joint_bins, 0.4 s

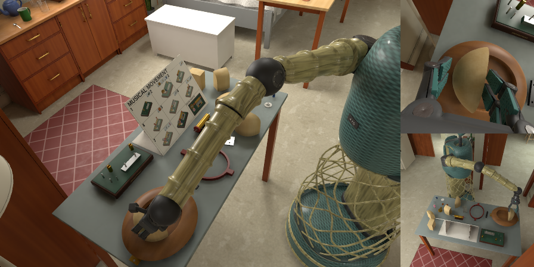R joints 109 -19 29 46 -59 -64 96, 993 144 937, 38 -35 -86, -68 -73 0, 68. Torso joints 635. Camera 841 638 1838, -9 -68 -72, -98 20 -7

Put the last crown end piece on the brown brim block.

164 141 143 175 133 140 143 154 129
